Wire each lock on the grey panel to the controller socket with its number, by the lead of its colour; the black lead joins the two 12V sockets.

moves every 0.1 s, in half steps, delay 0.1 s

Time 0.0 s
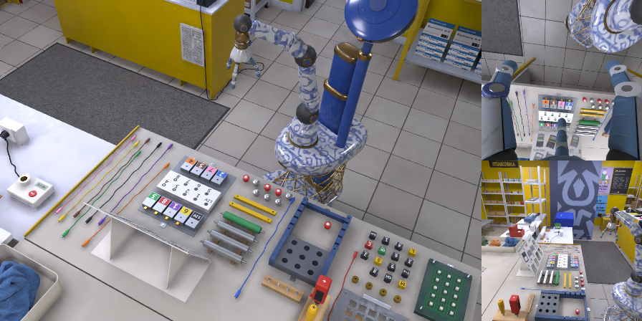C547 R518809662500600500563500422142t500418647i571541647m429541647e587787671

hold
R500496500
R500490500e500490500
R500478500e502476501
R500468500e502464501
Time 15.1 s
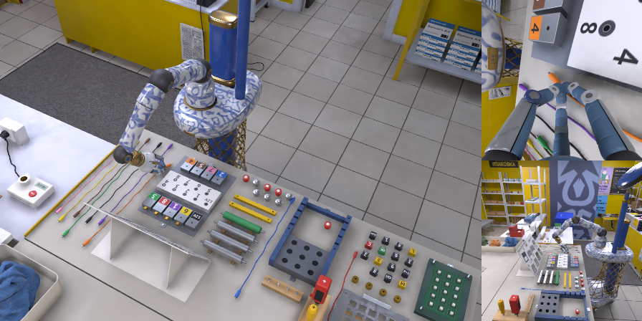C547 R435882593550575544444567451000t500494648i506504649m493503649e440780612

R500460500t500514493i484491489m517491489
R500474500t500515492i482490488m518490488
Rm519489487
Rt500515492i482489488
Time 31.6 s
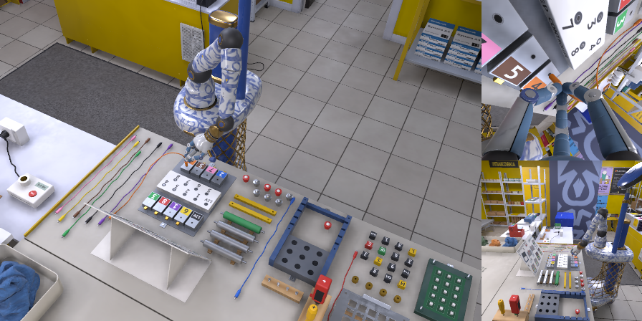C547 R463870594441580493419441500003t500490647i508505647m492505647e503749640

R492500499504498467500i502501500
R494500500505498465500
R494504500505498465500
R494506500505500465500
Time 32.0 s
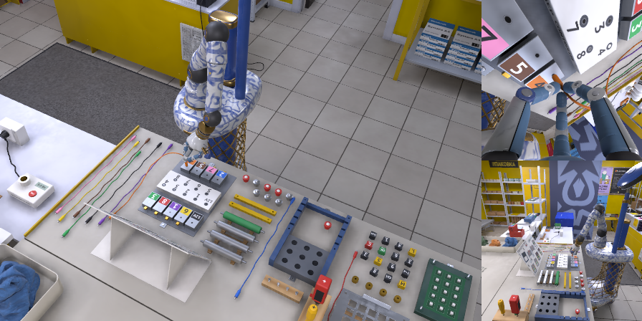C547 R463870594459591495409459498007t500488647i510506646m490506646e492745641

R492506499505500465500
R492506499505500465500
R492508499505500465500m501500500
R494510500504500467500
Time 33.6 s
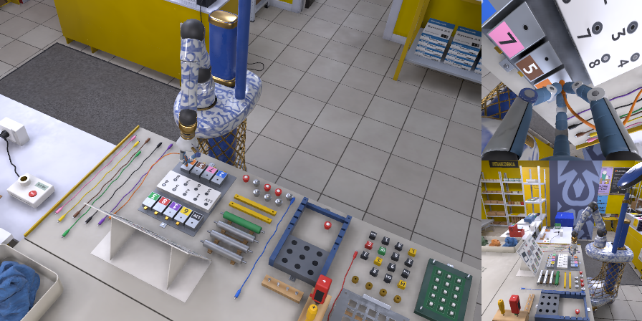C547 R462873594494600499400494497005t500491646i510506646m490505646e470743639

R502516501
R501518503m507498497
R500518500
R500518500
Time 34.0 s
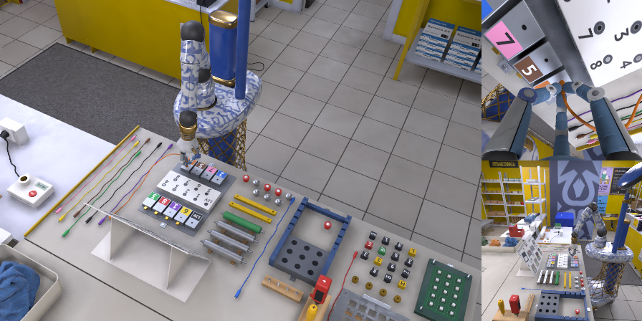C547 R463875594494600499400494497005t500491646i510505646m490505646e470743638

R500518500
hold
Rt500505497i492496496m509496497
Rt500506497i491495496m510495496
R500514500t500505498i492496497m508496497
R500506500t500502499i497499499m503499499
R500500500t500499500i501500500m500501500
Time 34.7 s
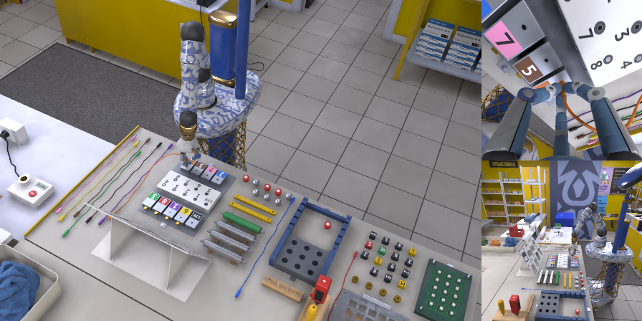C547 R463875594494600499400494496005t500491646i510505646m489505645e470744638

R500498500t500499500i501501500m499501500
R500494500t500498500i502501500m498501500
R504478500t500498500m498501500
R513460501t500497500
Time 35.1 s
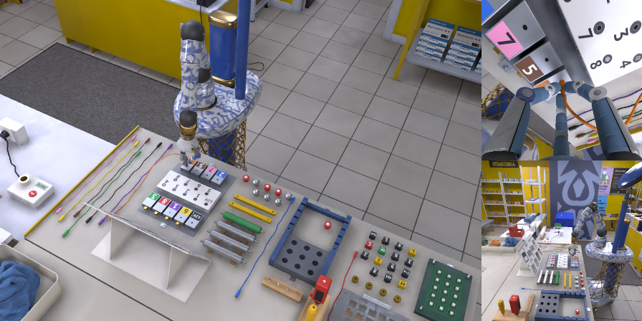C547 R463873594494600500400494496010t500489646i512506646m487506646e470743640

R529442503t500497500m500501500
R537432499501502498500i501501501m500500501
R514434486500516494500m500500501
R477446470501534487500
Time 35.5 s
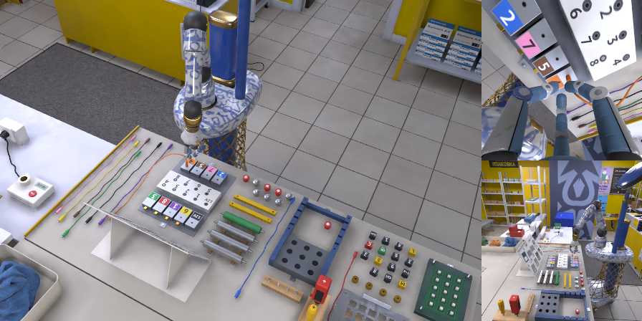C547 R469861594495600499400495498013t500486646i513507646m487507646e472739648

R444468457498552482500t500499500
R428488448497562480500
R422500446494566478500m500501500
R420506445491566479500
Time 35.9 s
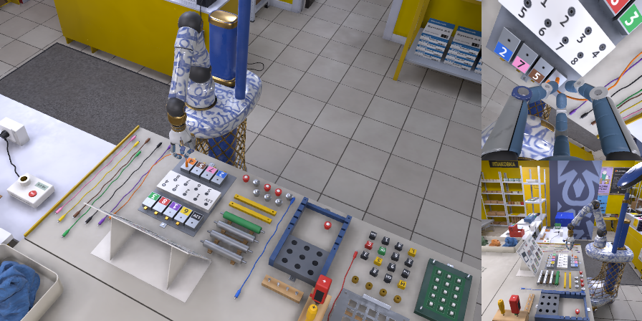C547 R455855583509599497409510541014t500485646i513507647m487507647e465740645

R420508447488566482500
R422510446485564483500
R422512446482566486500
R422512448481566488500
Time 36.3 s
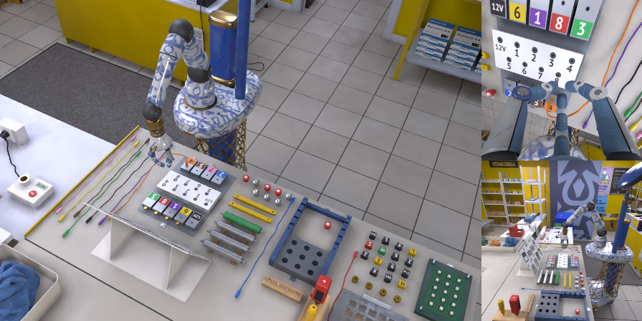C547 R439857571517597481440525576014t500485646i513507647m487508647e457744639

R423514449478566489500
R423516449477566493500
R426518447478566496500
R426518447477566498500
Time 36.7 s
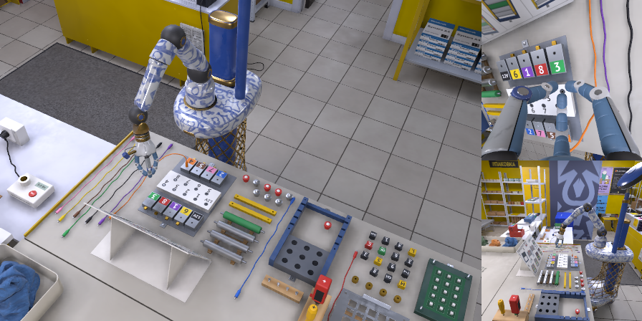C547 R425860561511592463477539589014t500485646i513507647m487508647e451747637

R429522446476566501500
R431526447475566503500
R433532446476566508500
R434540449479566509500
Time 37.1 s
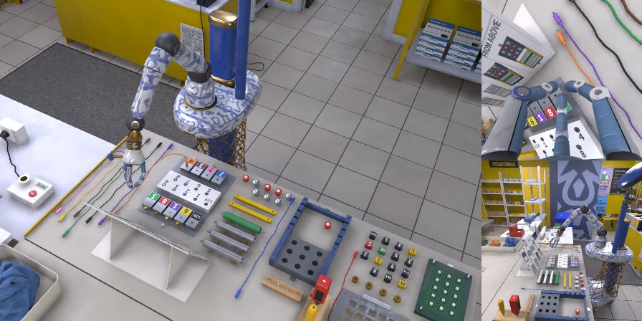C547 R409865550490585448519553583014t500485646i513507647m487508647e446753632

R443554454481562510500e438558472
R456564459483554511500e435572468
R470562467487540512500e448570469
R488554480493524508500e469558471
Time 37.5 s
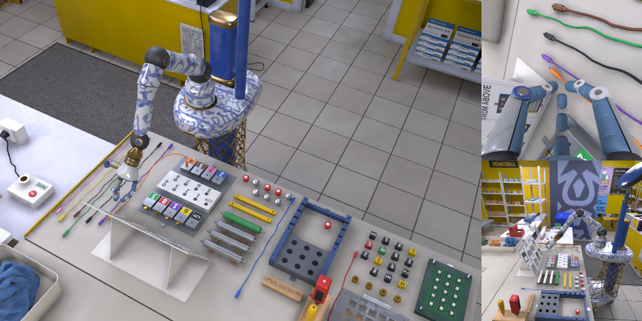C547 R396878540461577449547564560014t500485646i513507647m487508647e433768624

R500534489496512505500e483534483
Re494514493
hold
hold
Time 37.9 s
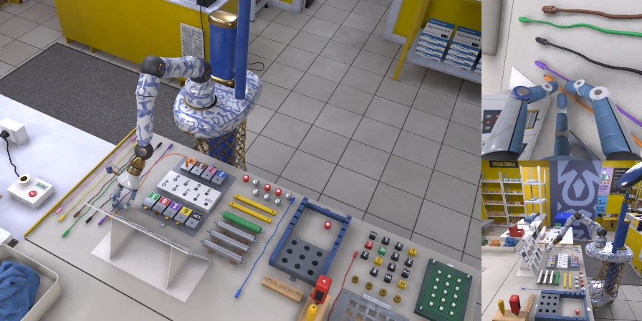C547 R396882539457575450549566557014t500485646i513507647m487508647e431772622

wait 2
R501500498
R500500494
R500500489
R501498487500498500500
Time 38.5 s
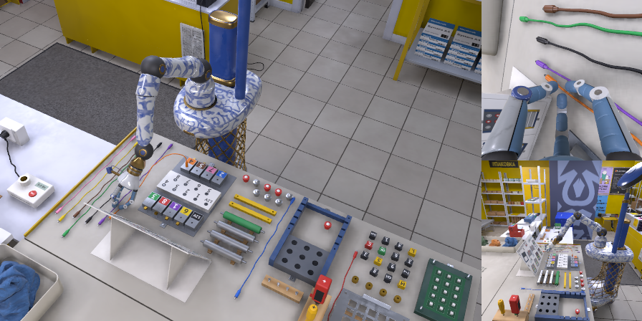C547 R396882538457575450549566557014t500485646i513507647m487508647e432773621

R503498488
R502500490
R498506493
R498510495
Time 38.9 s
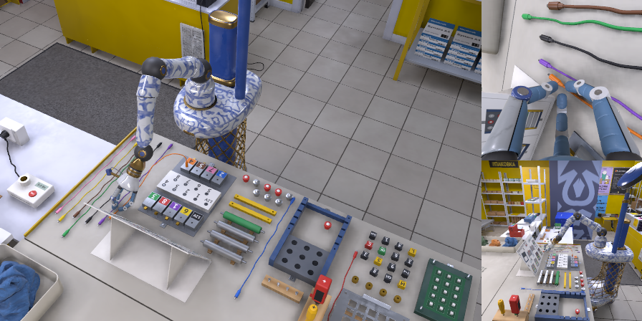C547 R396882536457575449548566557014t500485646i513507647m487508647e432774620

R495510496
R496508494
R497508497
R499508497
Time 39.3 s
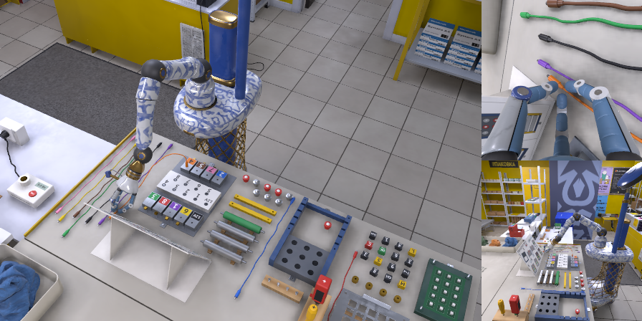C547 R395884535457575449548566557014t500485646i513507647m487508647e432776619

R500506500
R500506500
R500500500
hold
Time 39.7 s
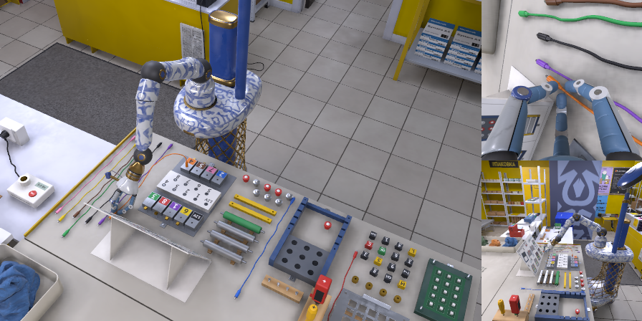C547 R395885535457575449548566557013t500485646i513506646m487506646e431776619

hold
hold
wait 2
Rt500504500i496498500m503499500
R500502500m504498500
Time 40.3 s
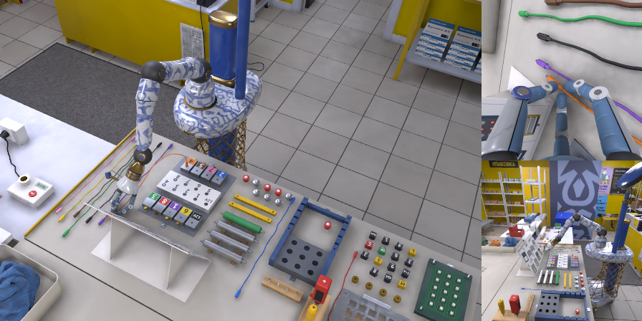C547 R395885535457575449548566557013t500485646i513507647m487507646e431776619

R500504500t500504500i495498500
R500504500t500504500i495498500m504498500
R500504500t500504500i496498500m504498500
R500504500t500504500i495498500m504499500
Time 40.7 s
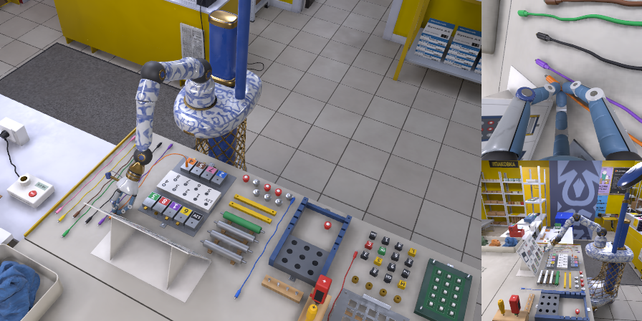C547 R395886535457575449548566557003t500490646i508504647m491504646e431777618

Rt500505500i495498500m505499500
Rt500506500i494498500m506499500
R498496499t500507499i493498499m507498499
R498486499t500508498m508497498
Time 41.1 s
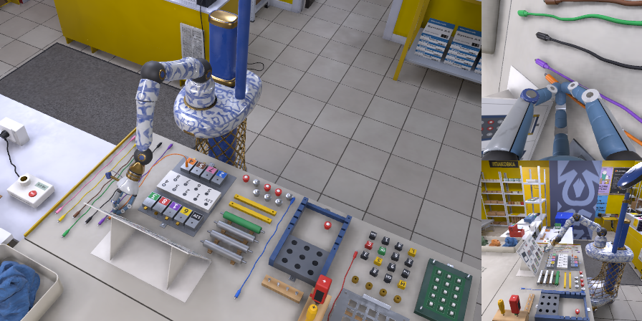C547 R396886535457575449548567557000t500492649i507502649m492503648e431776619

R498472499t500508496i491496495m509496495
R500462500t500512494i485492491m514492492
R499458502t500516492i480489487m519489488
R499460502t500516491i480488486m520489487
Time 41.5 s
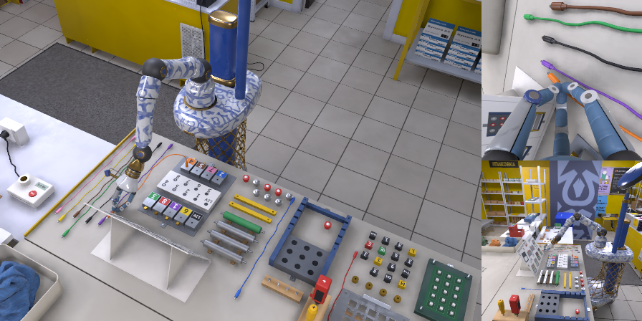C547 R395881535457575449548567557000t500494648i506504649m493504649e433773620

R500472500
Ri480488487
hold
hold
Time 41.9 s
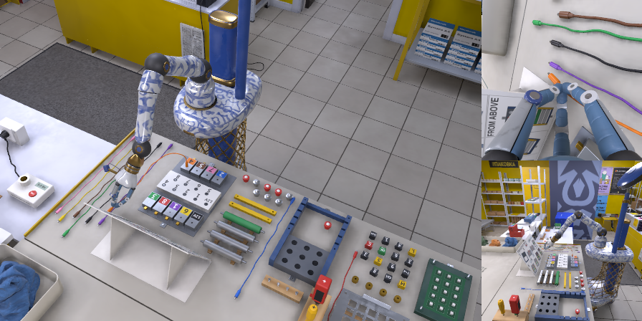C547 R395875535457575449548566557000t500495648i506504649m494504649e435769621

hold
hold
hold
hold
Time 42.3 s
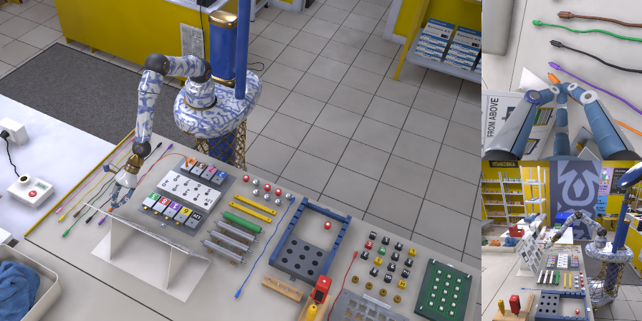C547 R395875535457575449548566557000t500495648i506504649m494504649e435769621

hold
hold
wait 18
R499490502507492494500
R499482502514484491500
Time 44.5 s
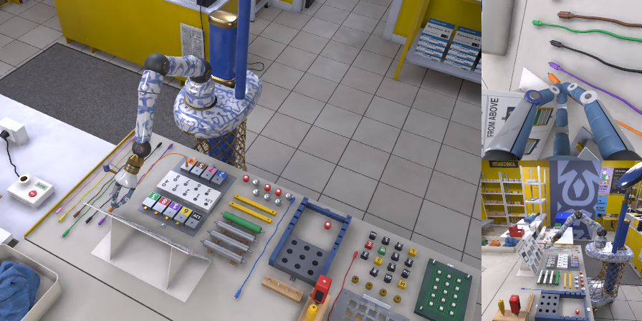C547 R395875535459576450548565559000t500495648i506504649m494504649e436769621

R505474504520476488500
R515474510525470486500
R523472518531466482500
R537468521538460480500
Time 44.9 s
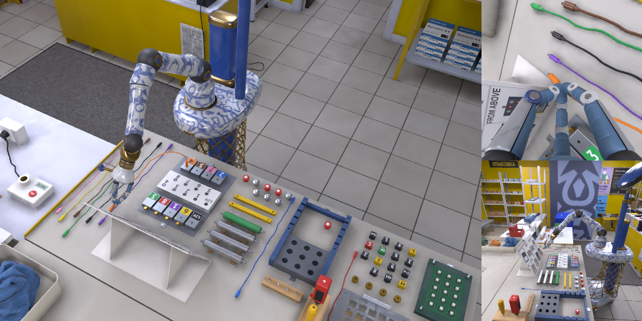C547 R398870537475587457540549577000t500495648i506504649m494504649e423769631

R547466527543454483500
R555470534546452486500
R559472536549452489500
R563474537550452494500
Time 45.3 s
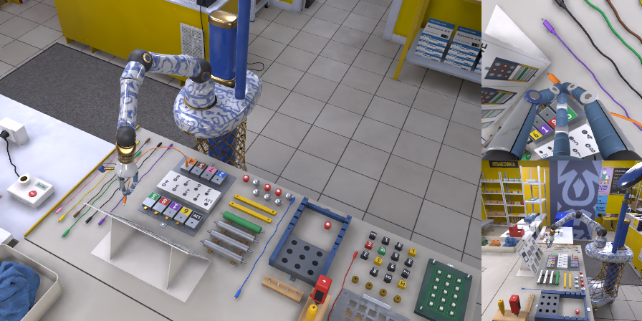C547 R407864543493597478519523596000t500495648i506504649m494504649e417773633

R563476537549454500500
R566478541550454504500
R566480541548454508500
R568482541549454513500
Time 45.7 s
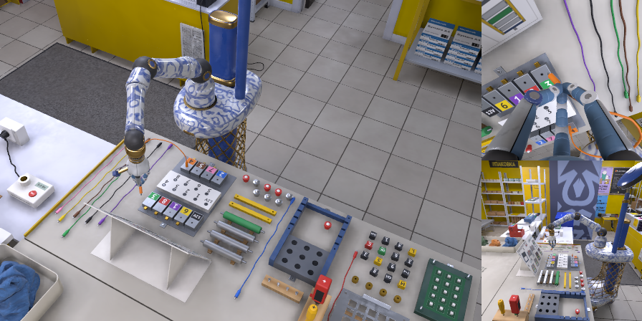C547 R422859552493599513482486597000t500495648i506504649m494504649e425777623

R566486541549454517500
R565492538547456523500
R563500537544456526500
R555512534538458528500
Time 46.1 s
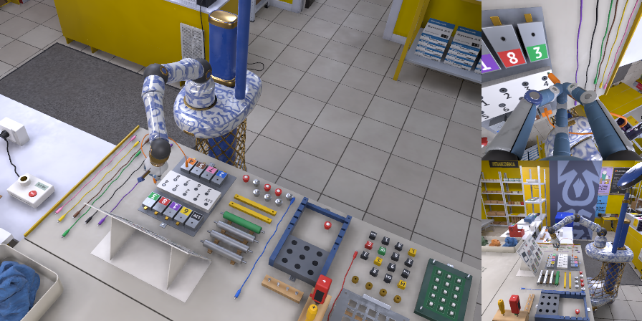C547 R435857561471588538458453577000t500495648i505504649m494504649e437778614

R545526528533462526500
R526538515524472520500
R510542506514482514500
R502526501506492507500
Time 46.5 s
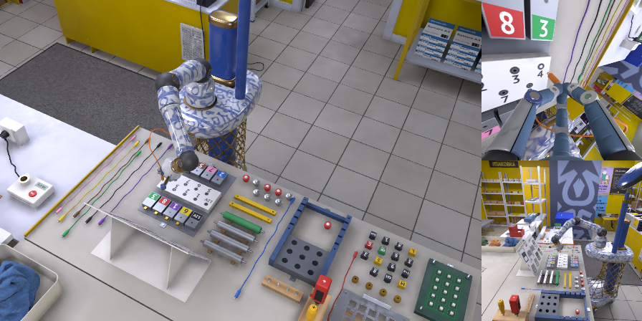C547 R441864565450575545452434557000t500495648i505504649m494504649e446783607

hold
R500500500
hold
hold
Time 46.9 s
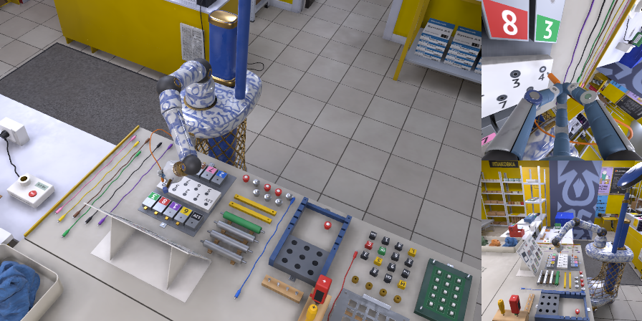C547 R441865565449574545452433556000t500495648i505504649m494504649e447784607

hold
hold
hold
hold
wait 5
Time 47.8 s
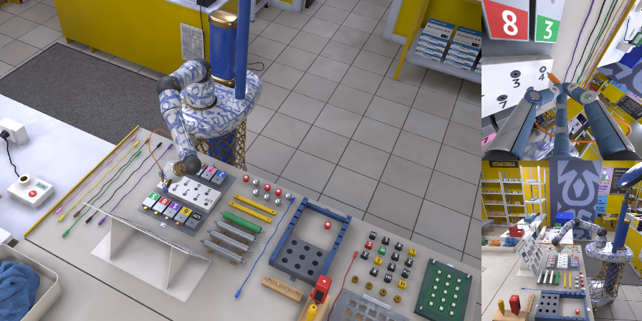C547 R441865565449574545452433556000t500495648i505504649m494504649e447784607

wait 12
R501502498
R501506496
R502508494
R504508495
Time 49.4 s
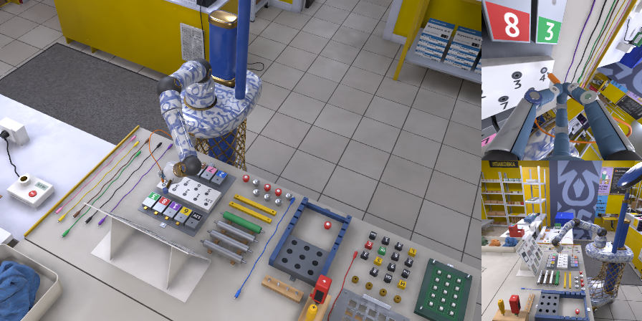C547 R441866565449574545452433556000t500495648i505504649m494504649e447786606

R503508499
R500506500
hold
R500502500
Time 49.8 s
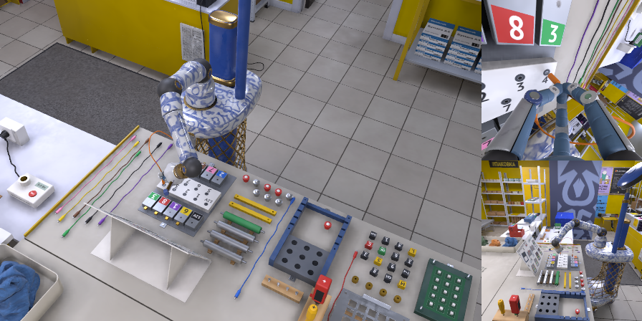C547 R441868564449574545452433556000t500495648i505504649m494504649e448787606

R501502503
hold
hold
R500500500
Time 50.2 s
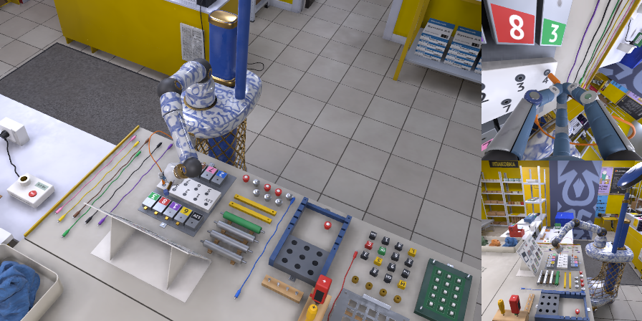C547 R442868565449574545452433556000t500495648i505504649m494504649e447786606

hold
R499502502
hold
hold
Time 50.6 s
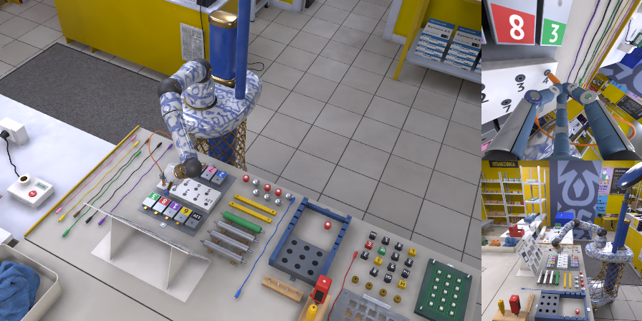C547 R442868565449574545452433556000t500495648i505504649m494504649e447787606

R502502501
hold
hold
R500502500
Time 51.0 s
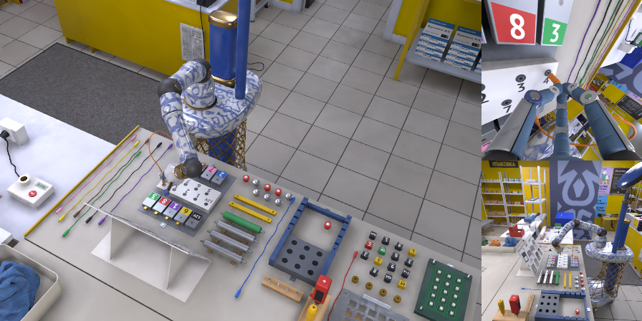C547 R442869565449574545452433556000t500495648i505504649m494504649e447787606

hold
R500502500
R498504499
hold
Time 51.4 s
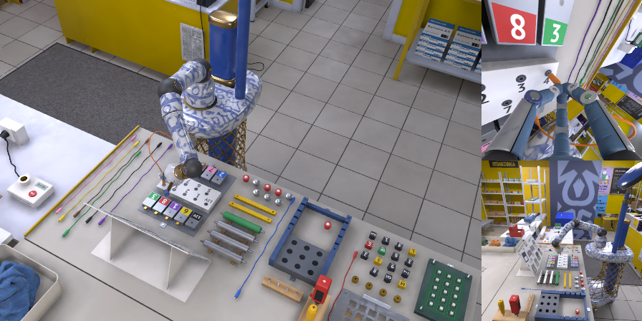C547 R442869565449574545452433556000t500495648i505504649m494504649e447787605

R500504500
R500500500
hold
hold
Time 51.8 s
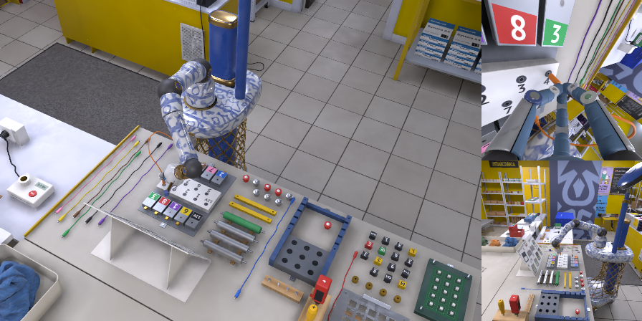C547 R442869565449574545452433556000t500495648i505504649m494504649e448787605

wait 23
R500502500
R500506500
R500508500
R500512500
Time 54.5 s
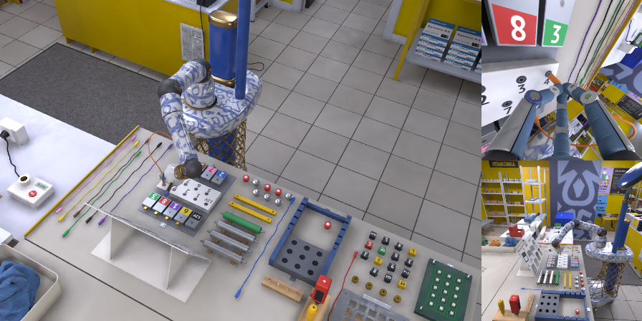C547 R442869565449574545452433556000t500495648i505505649m494504649e448787605

R500514500t500514492
R500512500t500511494i484489489m514491490
R500510500t500508496i487490492m511493493
Rm511492493
